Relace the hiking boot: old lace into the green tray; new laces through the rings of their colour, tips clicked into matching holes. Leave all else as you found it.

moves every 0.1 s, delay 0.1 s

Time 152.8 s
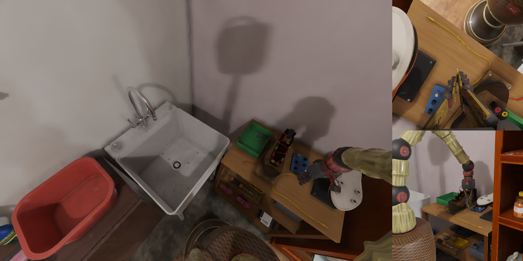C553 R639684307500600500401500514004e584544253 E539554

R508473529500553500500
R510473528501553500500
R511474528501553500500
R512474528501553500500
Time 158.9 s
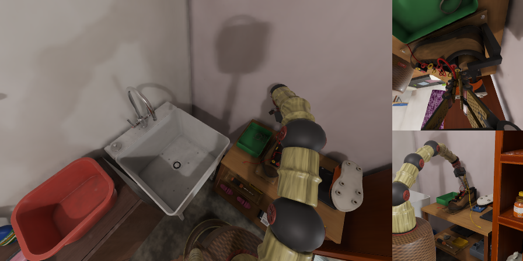C554 R635668359536570438586500550005e577585307 E539554

R500506495
R500507495
R501507495
R501507495
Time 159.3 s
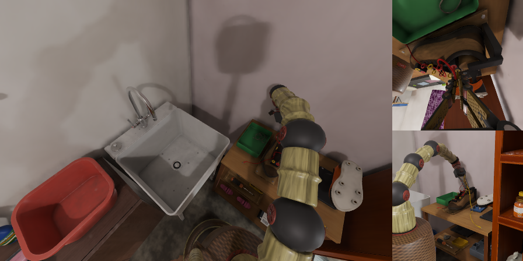C554 R635668359537570438586499551004e577585307 E539554

hold
R500507496
hold
hold
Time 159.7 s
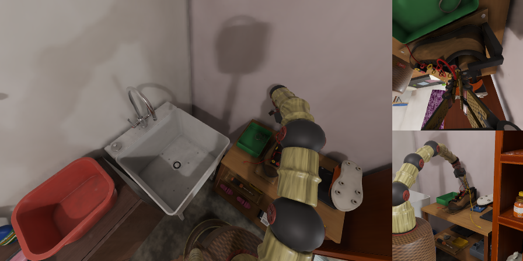C554 R635668358537569438586499550005e578585307 E539554

hold
R500506496
R500507496
hold
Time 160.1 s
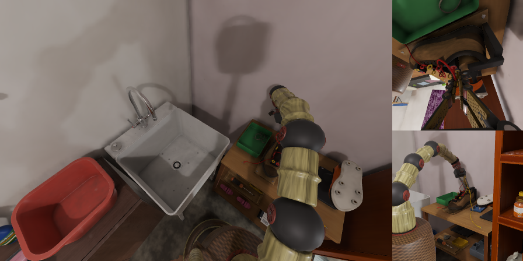C554 R635669358537569438586499551005e578586307 E539554

R500508496
hold
hold
R500504497
